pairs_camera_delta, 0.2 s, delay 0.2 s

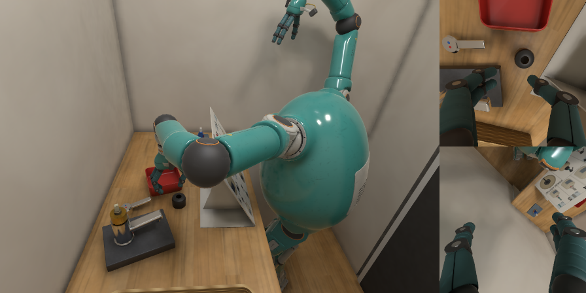R 271 -446 1012, -20 74 64, -64 39 -66, 126, tips 0 -75 146, 12 74 147, -12 74 147. L -170 136 854, -5 83 55, 92 -17 34, 52, tips 0 34 145, 12 -34 146, -12 -35 146. Base. Camera 703, 5 -84 -55

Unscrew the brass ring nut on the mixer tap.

R: position x=+0 y=+0 z=+0 | L: position x=-51 y=-14 z=-90 rotation rx=-0.6 ry=+11.5 rz=+7.3 grip=+2 thumb thumb_x=+0 thumb_y=+2 thumb_z=+0 index index_x=+0 index_y=+0 index_z=+0 middle middle_x=+0 middle_y=+0 middle_z=+0 | base forward=+0 left=+0 turn_left=+0.0
